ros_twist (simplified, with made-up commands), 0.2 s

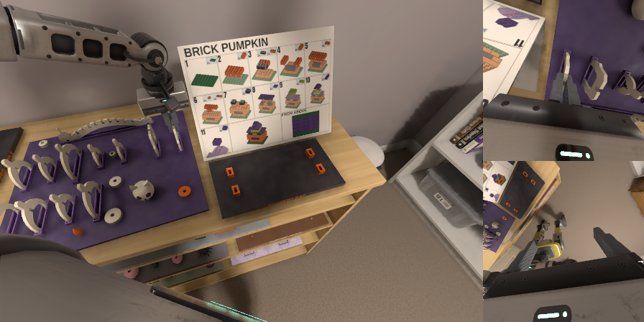R 316 -251 553, 0 0 -100, 0 -100 0, 110. L 478 331 82, 0 0 -100, -58 81 0, 5. Base. Head 17 53. Camera 111 21 506, 58 17 -80, 29 -96 0

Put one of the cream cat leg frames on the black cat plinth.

right_twist: {linear: {x: 0.000, y: 0.000, z: 0.000}, angular: {x: 0.00, y: 0.00, z: 0.00}}
right_gripper: {position: 0.110}
left_twist: {linear: {x: 0.001, y: 0.000, z: 0.089}, angular: {x: 0.00, y: 0.00, z: 0.00}}
left_gripper: {position: 0.000}
cmd_vel: {linear: {x: 0.000, y: 0.000}, angular: {z: 0.00}}
head: {pan: 0.00, tilt: 0.00}
